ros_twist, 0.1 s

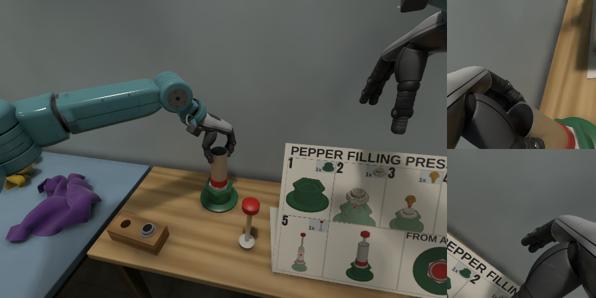R 543 -162 372, 0 0 -100, 100 0 0, 96, tips 15 -12 123, 21 106 124, 4 106 125. L 625 134 175, 0 1 -100, -76 65 0, 40, tips 16 -19 124, 21 -74 125, 3 -74 125. Base. Camera 189 20 498, 81 19 -56, 23 -97 0

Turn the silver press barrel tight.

right_twist: {linear: {x: 0.000, y: 0.000, z: 0.000}, angular: {x: 0.00, y: 0.00, z: 0.00}}
right_gripper: {position: 0.096}
right_thumb: {thumb_x: 0.000, thumb_y: 0.000, thumb_z: 0.000}
right_index: {index_x: 0.000, index_y: 0.000, index_z: 0.000}
right_middle: {middle_x: 0.000, middle_y: 0.000, middle_z: 0.000}
left_twist: {linear: {x: -0.003, y: 0.002, z: 0.003}, angular: {x: 0.02, y: 0.01, z: -1.74}}
left_gripper: {position: 0.025}
left_thumb: {thumb_x: 0.000, thumb_y: 0.000, thumb_z: 0.000}
left_index: {index_x: 0.000, index_y: 0.000, index_z: 0.000}
left_middle: {middle_x: 0.000, middle_y: 0.000, middle_z: 0.000}
cmd_vel: {linear: {x: 0.000, y: 0.000}, angular: {z: 0.00}}
